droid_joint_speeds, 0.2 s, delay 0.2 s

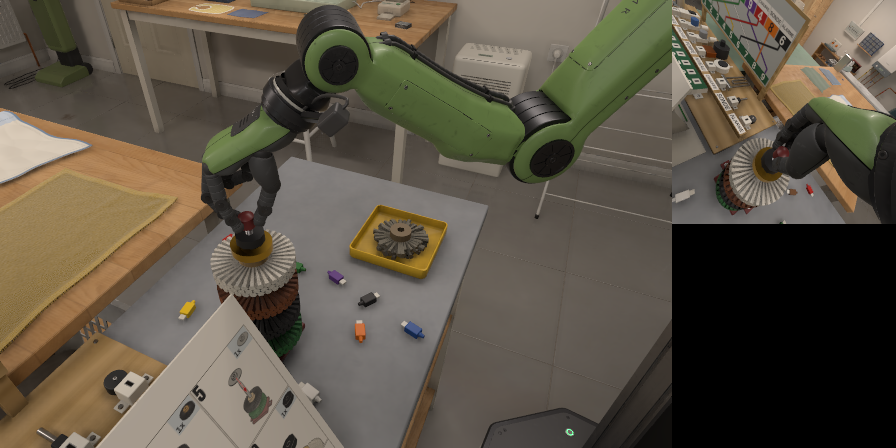R joints 29 5 94 -84 8, 626 -201 250, 3 0 -100, 99 -15 3, 10, tips 15 31 124, 25 55 126, 6 59 125, -10 43 56. Torso joints 852. Camera 604 251 594, -15 -76 -63, -98 21 -1

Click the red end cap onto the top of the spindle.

[-0.03, -0.01, -0.04, 0.07, 0.00, 1.00, 0.002, 0.007, 0.000, 0.001, -0.005, 0.001, 0.000, 0.000, 0.000, 0.000, 0.000, 0.000, 0.000]
